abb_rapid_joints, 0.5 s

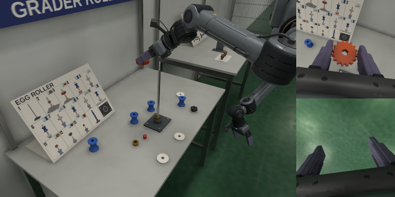R joints -15 -6 -51 76 13 -89 172, 85 62 563, -40 -8 -91, 69 -69 -24, 94. L joints 99 75 -86 115 -58 -25 -58, 596 374 1119, 79 -1 -61, -2 -100 0, 52. Torso joints 386. Base. Camera 273 1124 1450, 31 -78 -55, -93 -37 0
T_ROB_R: MoveAbsJ [-15.2,-6.0,-51.2,75.9,13.2,-89.3,171.7], vmax, fine, tool0;
T_ROB_R: g_MoveTo 94.0;
T_ROB_L: MoveAbsJ [98.7,74.9,-85.8,115.4,-57.8,-24.6,-58.1], vmax, fine, tool0;
T_ROB_L: g_MoveTo 52.2;
Set_torso [385.9];
Set_base [0.0,0.0,0.0];

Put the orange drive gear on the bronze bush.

T_ROB_R: MoveAbsJ [-15.2,-6.1,-51.1,75.8,13.2,-89.2,171.7], vmax, fine, tool0;
T_ROB_L: MoveAbsJ [99.0,75.2,-83.4,127.9,-62.7,-25.8,-50.1], vmax, fine, tool0;
T_ROB_L: g_MoveTo 42.2;
Set_base [0.1,-0.2,0.0];
